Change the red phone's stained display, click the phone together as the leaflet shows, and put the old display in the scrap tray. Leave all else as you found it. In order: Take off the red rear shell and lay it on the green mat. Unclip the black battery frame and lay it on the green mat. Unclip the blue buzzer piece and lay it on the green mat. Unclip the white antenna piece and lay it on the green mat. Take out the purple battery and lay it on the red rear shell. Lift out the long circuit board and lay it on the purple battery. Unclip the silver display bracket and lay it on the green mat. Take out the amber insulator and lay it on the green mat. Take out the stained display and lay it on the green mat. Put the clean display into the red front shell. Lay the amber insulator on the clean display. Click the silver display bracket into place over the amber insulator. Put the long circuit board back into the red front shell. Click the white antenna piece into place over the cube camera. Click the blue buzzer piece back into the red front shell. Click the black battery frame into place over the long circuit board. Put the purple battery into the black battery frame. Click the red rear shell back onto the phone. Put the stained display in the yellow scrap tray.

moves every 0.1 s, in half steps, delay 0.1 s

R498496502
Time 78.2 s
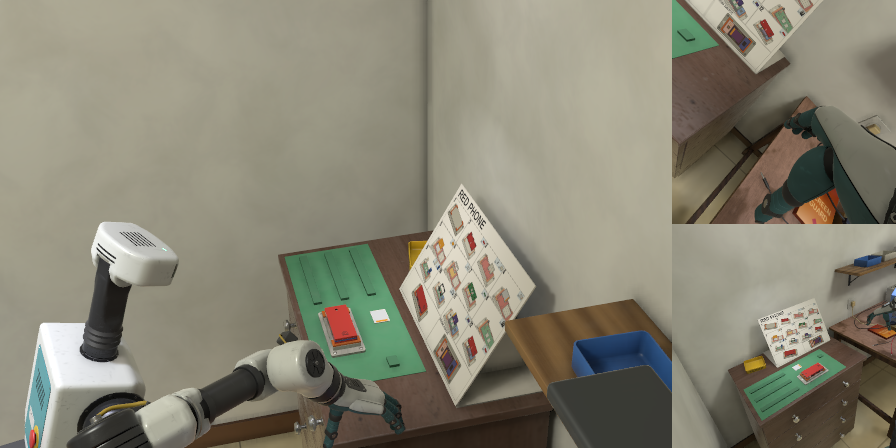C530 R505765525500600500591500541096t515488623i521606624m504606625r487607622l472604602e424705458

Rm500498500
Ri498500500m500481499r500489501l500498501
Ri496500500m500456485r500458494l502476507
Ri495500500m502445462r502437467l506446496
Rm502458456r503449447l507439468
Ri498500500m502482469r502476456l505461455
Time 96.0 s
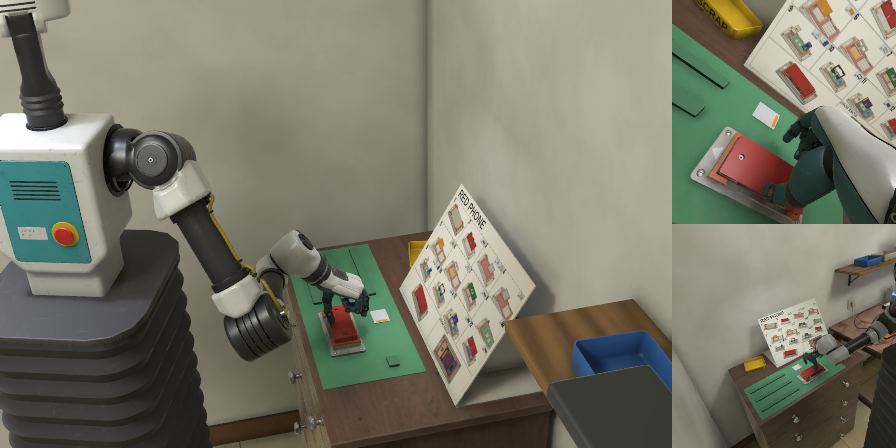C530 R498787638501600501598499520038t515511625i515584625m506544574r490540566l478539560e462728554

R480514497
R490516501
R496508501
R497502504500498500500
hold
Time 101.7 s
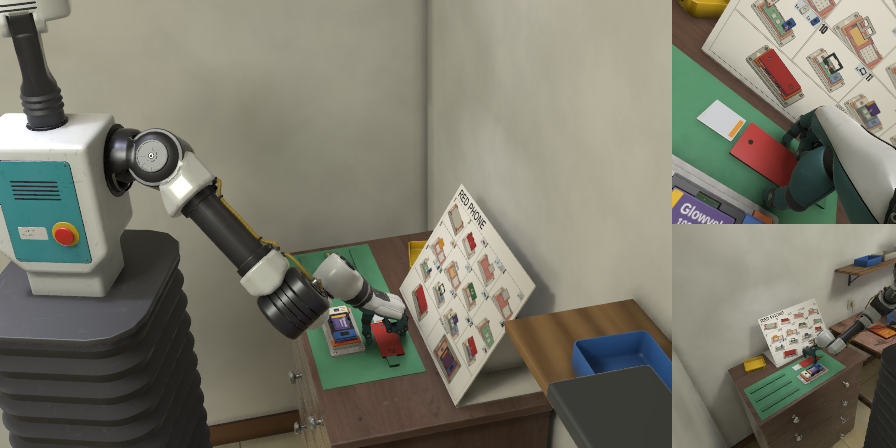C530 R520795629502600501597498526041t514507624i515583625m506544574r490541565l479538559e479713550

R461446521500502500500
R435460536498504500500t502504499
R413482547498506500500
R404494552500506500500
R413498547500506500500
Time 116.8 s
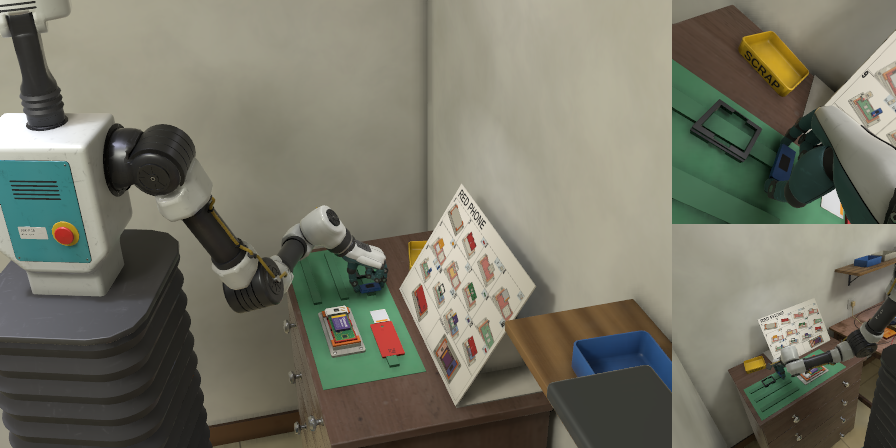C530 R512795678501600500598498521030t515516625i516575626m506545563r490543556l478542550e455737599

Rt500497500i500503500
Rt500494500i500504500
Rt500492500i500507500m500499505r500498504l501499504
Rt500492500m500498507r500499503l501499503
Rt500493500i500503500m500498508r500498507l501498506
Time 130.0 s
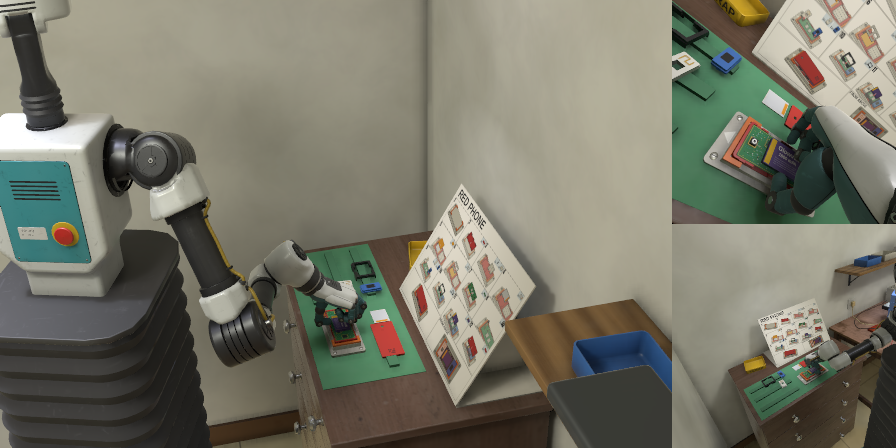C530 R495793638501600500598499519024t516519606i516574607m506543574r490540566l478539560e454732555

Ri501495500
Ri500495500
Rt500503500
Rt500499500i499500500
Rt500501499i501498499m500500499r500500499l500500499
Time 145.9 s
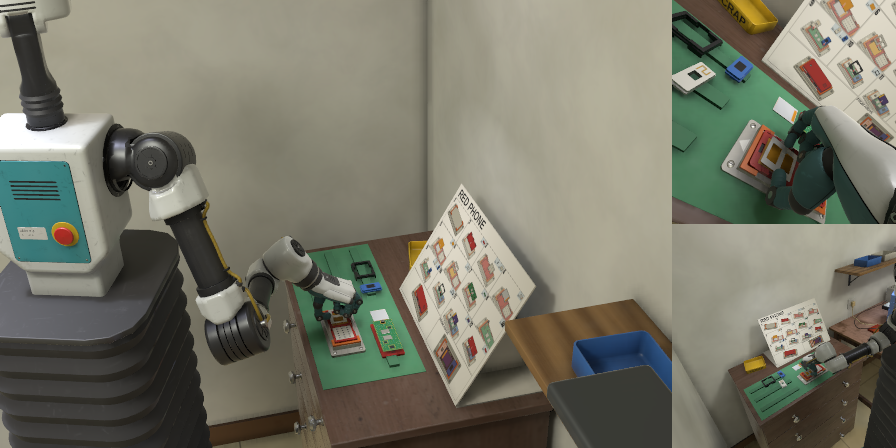C530 R494793643501600500598499521017t518524607i518568608m506544564r490541557l479541552e451735559

hold
Rt499503498m500500503r500499503l501499503
Rm500500503
R500500502500498500500r500500502
R502504500500492500500
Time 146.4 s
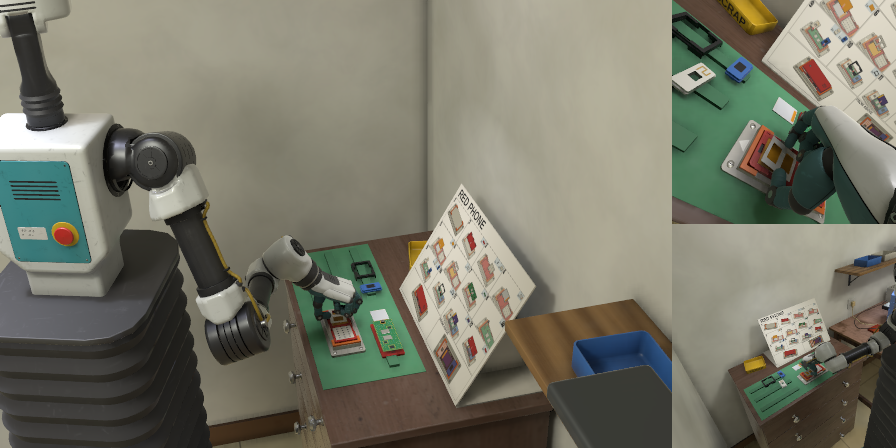C530 R494793643501600500598499521017t518524607i517568608m506544567r490541560l479541554e451735559

R502506500500490500500
R500506500
R500504502
R500504502
hold
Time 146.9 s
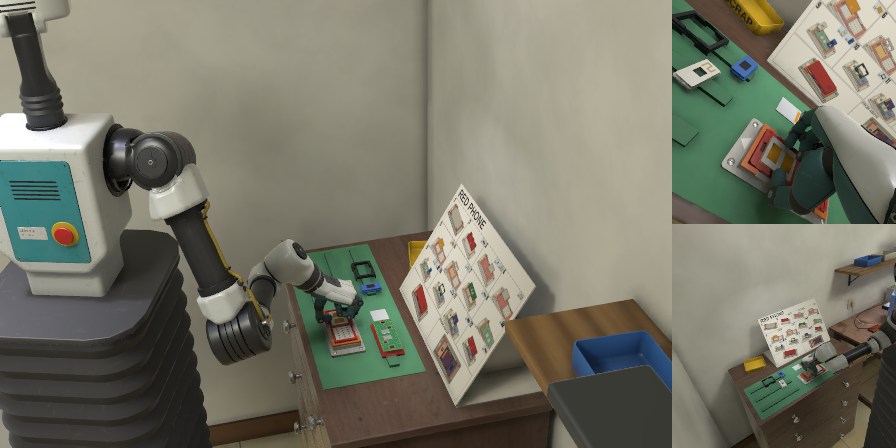C530 R494794643501600500597499526017t518524607i517568608m506544569r490541561l479540555e452734558

hold
R500502500t499501499i500497499
Rt501500500i500499500
Rt500498500i500502500
Rt500495500i500505500
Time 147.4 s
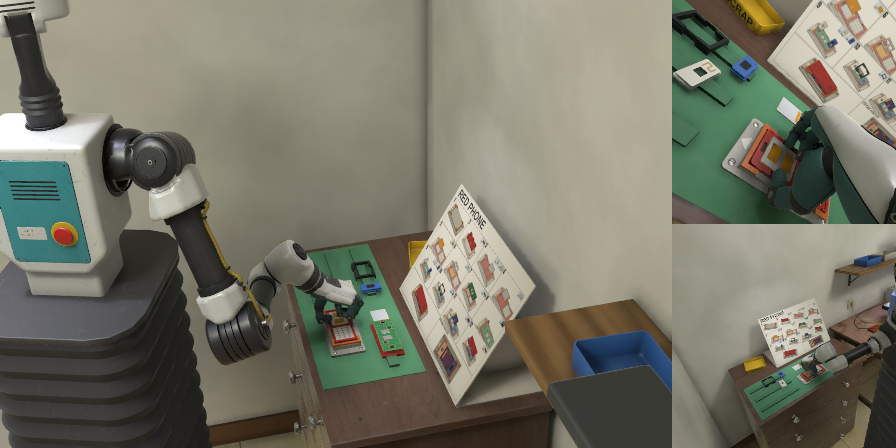C530 R495795643501600501597499526018t518524607i517568608m506544569r490541561l479540555e452734558

Rt499493501i499508500m500500501r500500501l500500501
Rt498493501m500500503r500500502l500500502
Ri499503500m500500504
Rt499499500m500500504r500500502l500500502
Rt500502499r500500502
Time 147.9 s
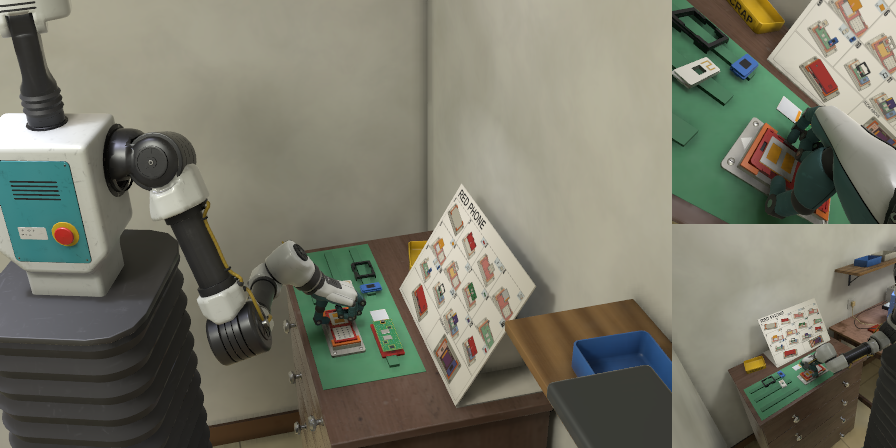C530 R495795643501600500597499525029t516516607i516576608m506544572r490541563l479540557e452735558

hold
R498498502l500499501
Rr500499501
hold
R498496502500504500500r500499501l501500501
R496496503500508500500
R496496503500510500500t501504500i501495500
hold
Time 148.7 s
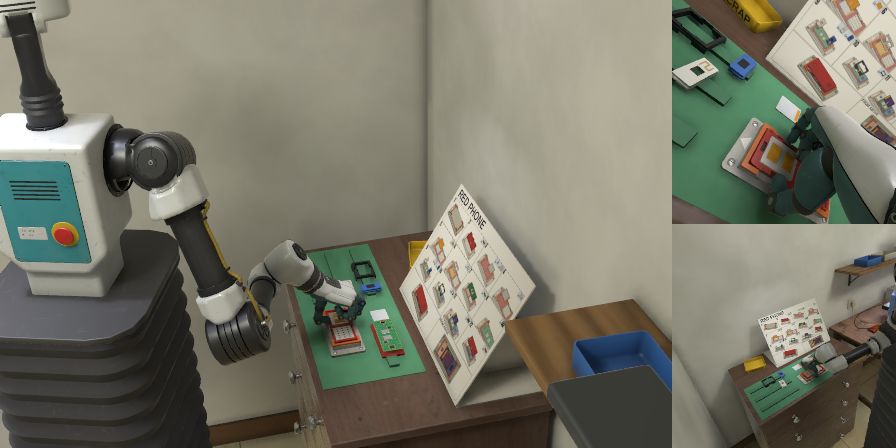C530 R494795643501600500597499523027t516518606i516576608m506544574r490540566l479539559e451735559

Ri501495500
Rt500502500i500496500
hold
Rt500497500i500499500
Rt500499500i501498499m500500499r500500499l500500499
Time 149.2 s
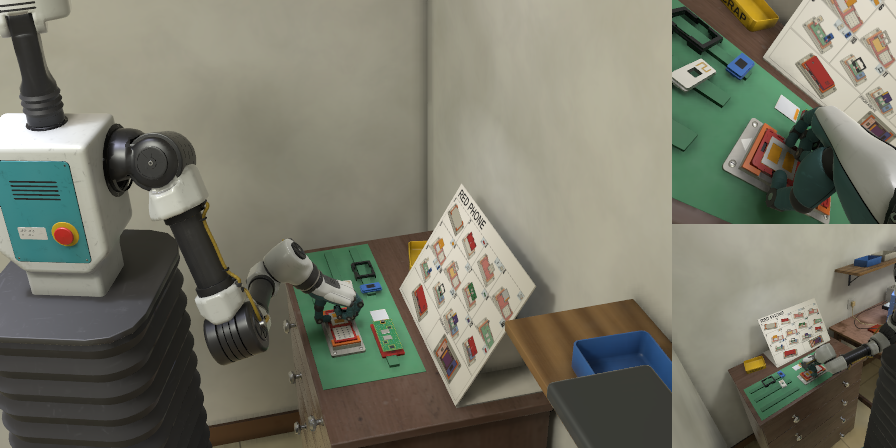C530 R494795643501600500598499520019t517522606i517570608m506544574r490540566l479539560e451735560

Rm500500497r500500497l500500497
Rt500502499i500497499
Rm500500497r500500497
Rm500500497r500501498l500501498
Rt500501500i500497500r500501498
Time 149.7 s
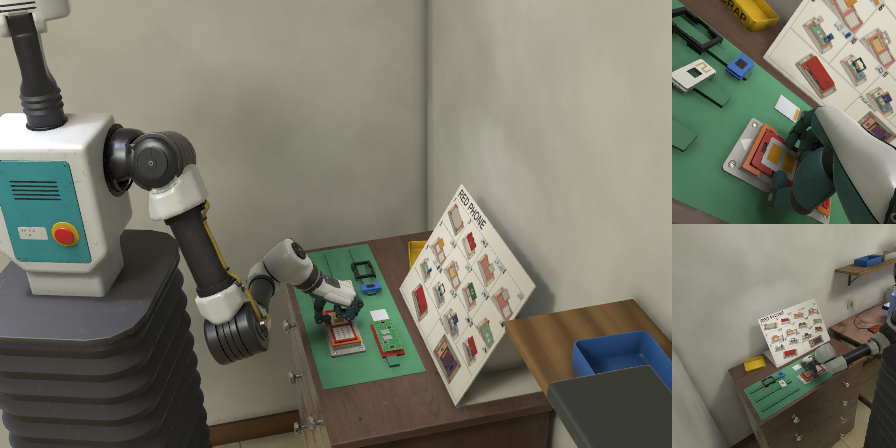C530 R494795643501600500598499520019t517522606i517568607m506544571r490540563l479539557e451735560

hold
hold
Rt500501500
hold
hold
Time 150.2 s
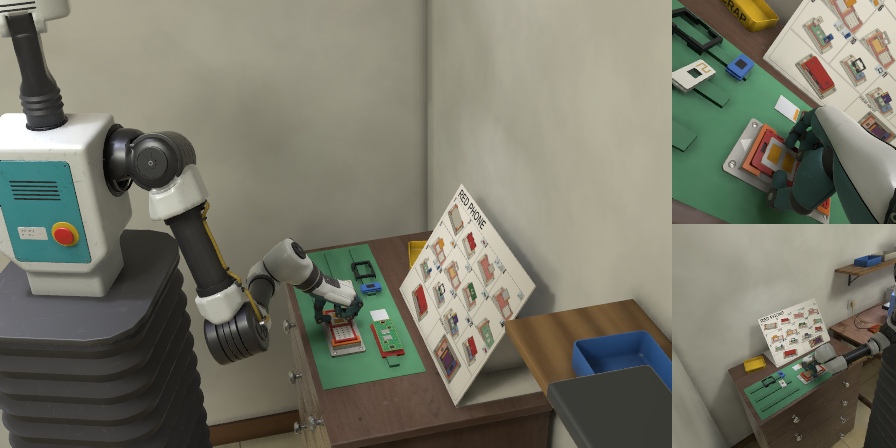C530 R494795643501600501598499520019t517522606i517568608m506544568r490541561l478540555e451735560

hold
hold
hold
hold
hold
hold
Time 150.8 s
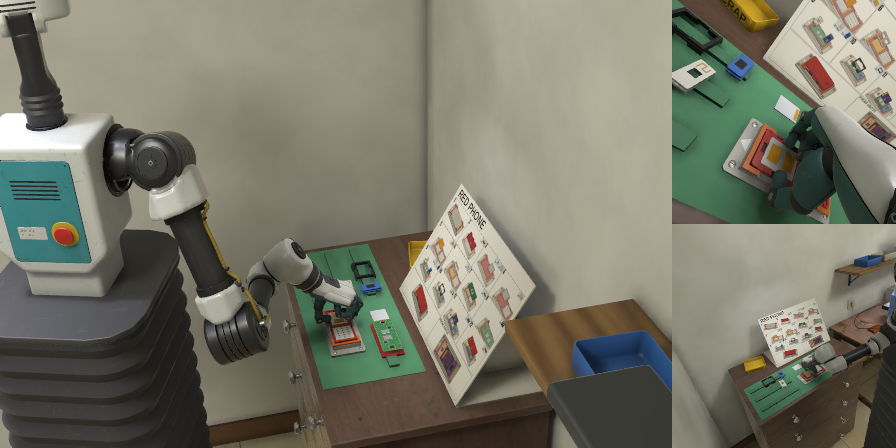C530 R494795643501600500598499520018t517523607i517568608m506544568r490541561l478540555e451735560

R498494502
R498490502
R498484502
R498480502
R498484502
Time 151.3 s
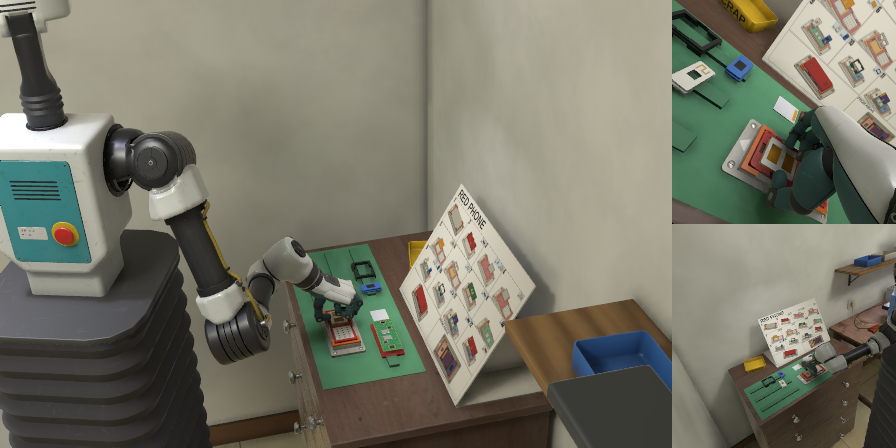C530 R494794643501600500598499520018t517523607i517568608m506544568r490541561l478540555e451735559

hold
hold
R500498502
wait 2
R492496513
R486498526
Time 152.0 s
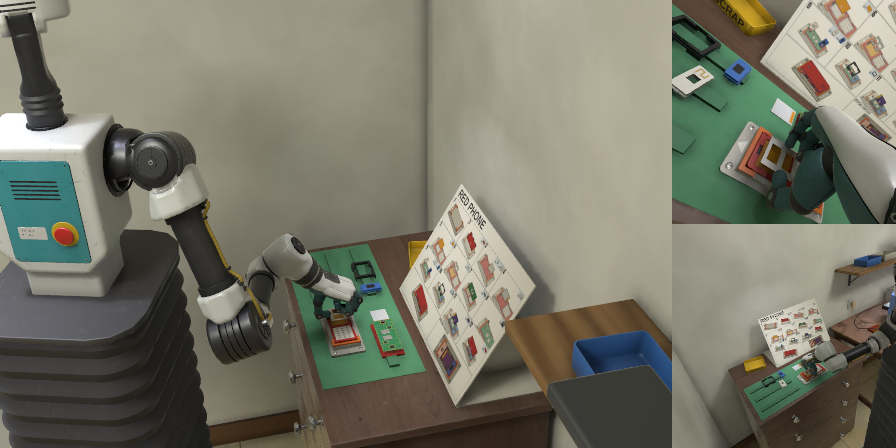C530 R494792643501600500598499520018t517523607i517568608m506544568r490541561l478540555e452735559

R475498549
R465500570
R456498585500498500500
R456502591
R461512578500498500500
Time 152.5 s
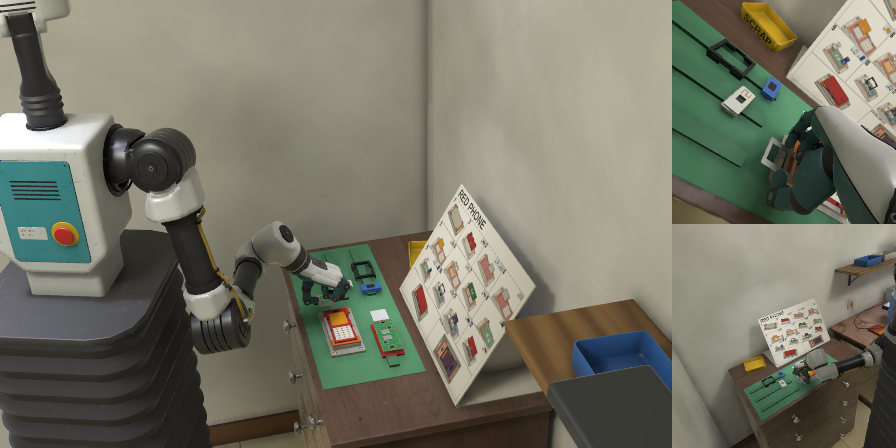C530 R486792659501600500598499521018t517523607i517568608m506544568r490541561l478540555e441742574

R472524557
R484528528
R493524509
R498514500
hold
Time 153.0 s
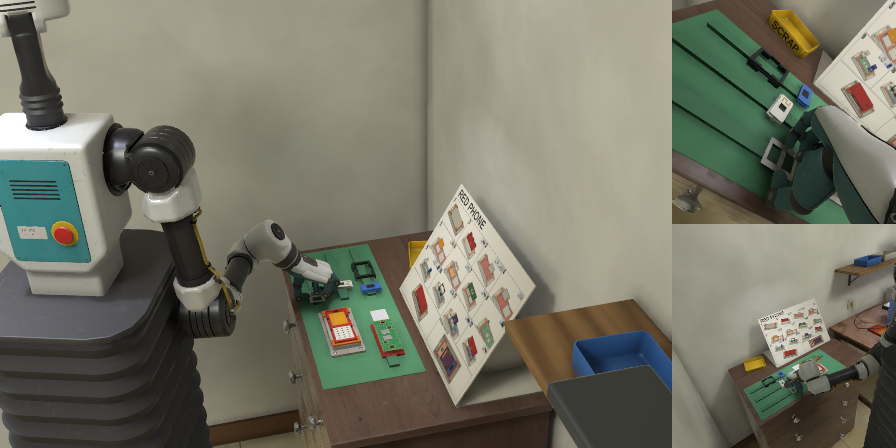C530 R481798669500600500598500522018t517523607i517568608m506544568r490541561l478540555e433744587

hold
Rt499501500
Rt499500500i500499500
Rt500499500i500501500
Rt500496500i500503500
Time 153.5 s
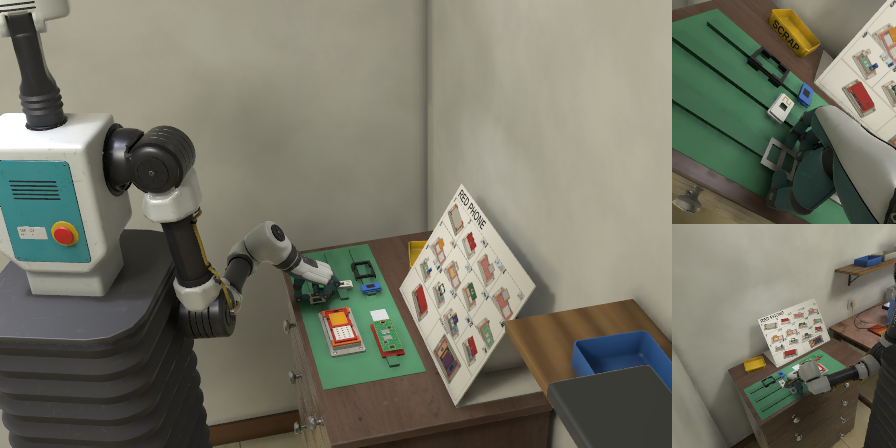C530 R481799669500600500598499522018t516523607i517568608m506544568r490541561l478540555e433744587

Rt498495500i499506500
Rt499495500i498511499m500500503r500500502l500500502
Rt500497500i499508499m500500504r500499503l500499503
Ri500504500m500500504
Rm500500503r500500502l501499502
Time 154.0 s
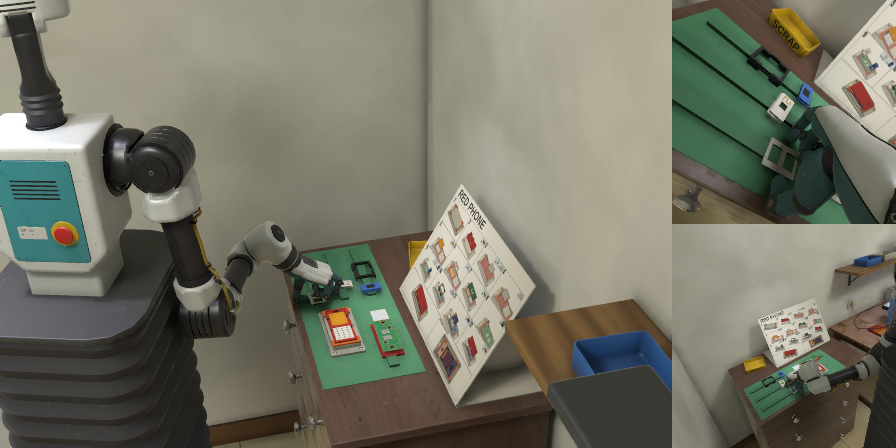C530 R481799669500600500598500522030t516517607i516578607m506544572r490540563l478540558e433744587

Ri500499500r500500502
hold
Rl500500501
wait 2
R500488500
R501476494t500501500
R509466477t500504499i500496499l500500499
R520464456t500502500i500498500l501500500
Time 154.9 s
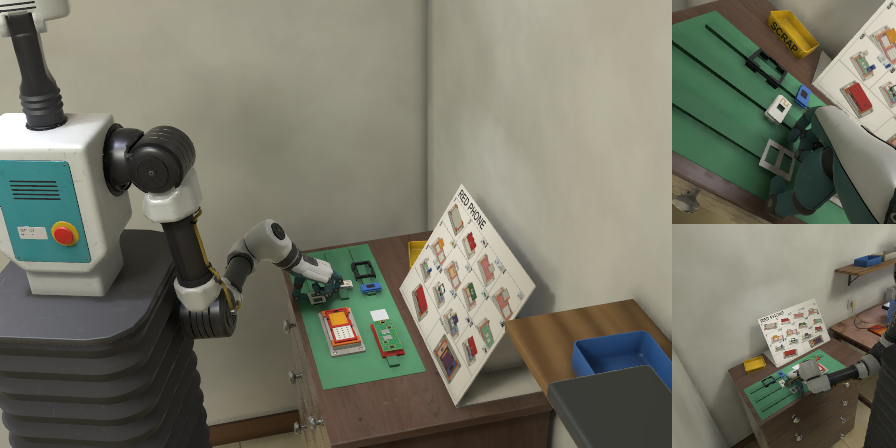C530 R481797669500600500598499522029t516516607i516577607m506544574r490540566l479539560e434744586

R531476432t501505499i501495499m500500499r500500499l500500499
R540490414t500499500i500501500m500500501r500500501l500500501
R540496412498502500500t500499500
R537496422i500502501m500500501r500500501
R525502449
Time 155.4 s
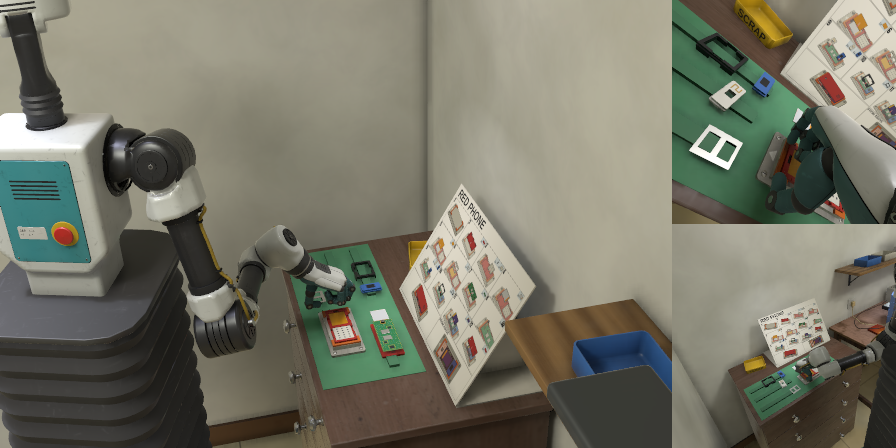C530 R489792653500600500598499522024t516520606i517574607m506544574r490540566l479539559e446739567

R512506471
R503504490
hold
hold
hold
